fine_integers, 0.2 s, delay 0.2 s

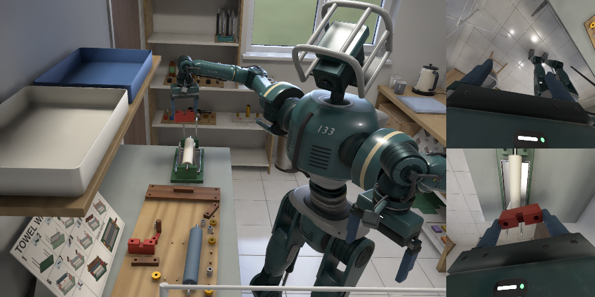R 201 -642 280, -3 -9 -100, 97 -26 0, 84. L 298 388 370, 0 0 -100, 0 -100 0, 110. Base. Camera 864 690 887, -48 -74 -47, -85 53 4
20150,-64170,27963,24411,18770,-1198,8380,29760,38845,37039,-31403,-4,-5,11000,0,0,0

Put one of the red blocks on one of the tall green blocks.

13782,-72337,27189,26562,16493,-314,7382,29742,38829,37010,-31414,-8,-5,11000,-5,-2,0
